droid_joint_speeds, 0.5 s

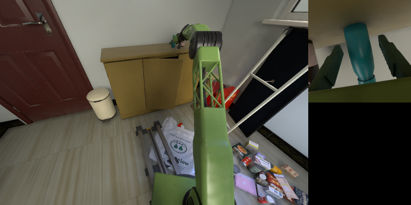R joints -4 49 48 41 32 -49, 1256 176 835, 76 41 -50, -47 88 0, 70. Torso joints 168. Base. Head 8 42. Camera 23 206 1096, 74 10 -67, 14 -99 0

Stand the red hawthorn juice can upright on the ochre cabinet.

[0.01, -0.05, 0.11, 0.07, -0.03, -0.08, 0.31, 0.000, 0.000, 0.000, 0.000, 0.00, 0.00]
